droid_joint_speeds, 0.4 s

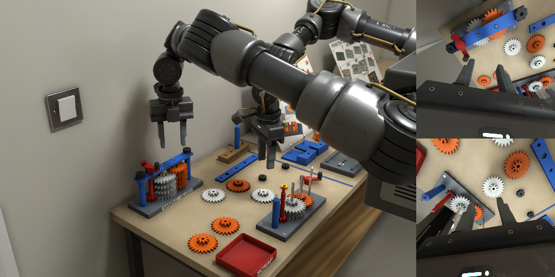R joints 106 1 -111 101 -66 12 -49, 465 -16 939, -1 0 -100, 85 -52 -1, 45. L joints 108 4 -126 55 -71 34 105, 660 154 1003, 0 0 -100, -61 -80 0, 45. Torso joints 731. Base. Camera -69 867 1487, 58 -69 -42, -77 -64 -2

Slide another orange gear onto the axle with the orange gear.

[-0.31, -0.03, -0.12, -0.75, -0.02, -0.03, 0.51, 0.59, 0.00, 0.01, 0.01, 0.01, 0.00, -0.01, 0.01, 0.59, 0.000, 0.000, 0.000, 0.000]
